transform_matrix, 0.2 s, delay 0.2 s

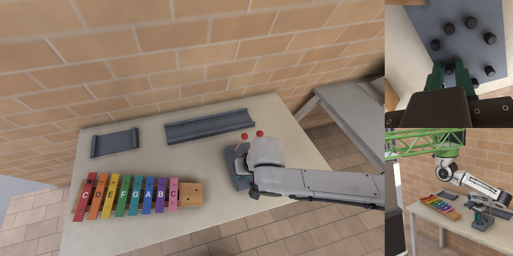R 653 14 838, 0 0 -100, 6 -100 0, 22. Base. Camera 509 198 1423, 51 3 -86, 5 -100 0
matrix: 0.998 0.060 -0.003 0.653 0.060 -0.998 0.002 0.014 -0.003 -0.002 -1.000 0.838; gripper: 0.022
base: 0.000 0.000 0.000

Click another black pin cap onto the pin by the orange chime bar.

matrix: 0.998 0.059 -0.003 0.653 0.059 -0.998 0.001 0.014 -0.003 -0.001 -1.000 0.839; gripper: 0.001
